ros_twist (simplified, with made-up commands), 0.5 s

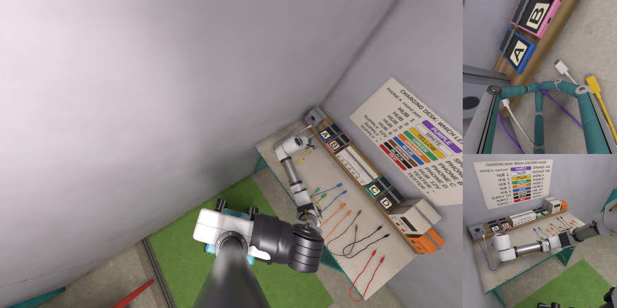R 667 -360 38, 56 -52 -65, -47 44 -76, 3, tips 0 -6 198, 9 3 199, -8 2 199. Base. Camera 31 6 1142, 35 9 -93, 24 -97 0

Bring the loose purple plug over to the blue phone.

twist: {linear: {x: 0.017, y: -0.018, z: 0.049}, angular: {x: 0.03, y: 0.03, z: 0.00}}
gripper: {position: 0.000}
thumb: {thumb_x: 0.000, thumb_y: 0.000, thumb_z: 0.000}
index: {index_x: 0.000, index_y: 0.000, index_z: 0.000}
middle: {middle_x: 0.000, middle_y: 0.000, middle_z: 0.000}
cmd_vel: {linear: {x: 0.000, y: 0.000}, angular: {z: 0.000}}
